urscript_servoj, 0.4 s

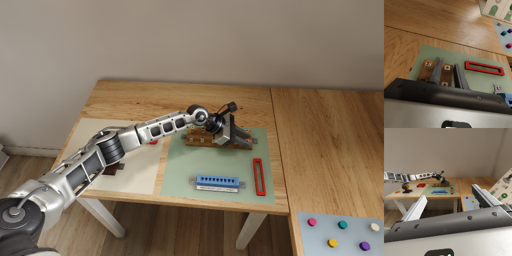R joints 5 26 54 141 -68 90 -29, 300 -252 289, 59 80 -7, 80 -57 18, 110. L joints 54 39 -48 61 -87 44 -43, 670 254 39, 64 -52 -56, -63 -78 0, 28. Torso joints 323. Camera 259 -53 715, 33 53 -78, 83 -55 -3
servoj([0.0809, 0.4451, 0.9450, 2.4552, -1.1868, 1.5673, -0.5005]) # right
rq_move(0) # right
servoj([0.9342, 0.6878, -0.8314, 1.0618, -1.5263, 0.7607, -0.7550]) # left
rq_move(191) # left
set_torso([0.323])

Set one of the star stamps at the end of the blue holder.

servoj([0.9341, 0.6882, -0.8305, 1.0601, -1.5255, 0.7604, -0.7567]) # left
rq_move(255) # left
